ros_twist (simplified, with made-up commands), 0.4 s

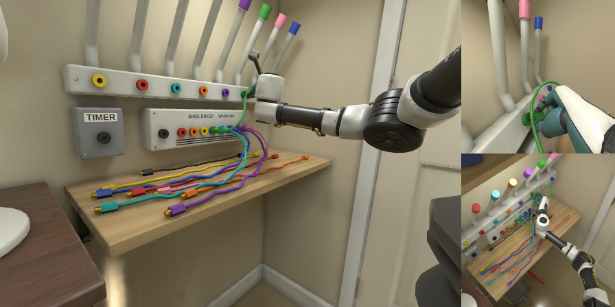R 529 -742 1033, 82 -51 -27, -41 -84 35, 1, tips 6 38 123, 16 63 128, 6 45 63, -10 43 56, -22 42 51. Base. Camera 239 68 979, 40 -89 -20, -91 -41 3

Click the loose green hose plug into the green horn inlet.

twist: {linear: {x: 0.000, y: 0.002, z: 0.002}, angular: {x: 0.00, y: 0.00, z: 0.00}}
gripper: {position: 0.000}
thumb: {thumb_x: -0.001, thumb_y: -0.003, thumb_z: 0.000}
index: {index_x: -0.002, index_y: 0.006, index_z: 0.003}
middle: {middle_x: 0.000, middle_y: -0.003, middle_z: 0.009}
ring: {ring_x: 0.000, ring_y: -0.002, ring_z: 0.006}
little: {little_x: 0.001, little_y: -0.001, little_z: 0.005}
cmd_vel: {linear: {x: 0.000, y: 0.000}, angular: {z: 0.002}}
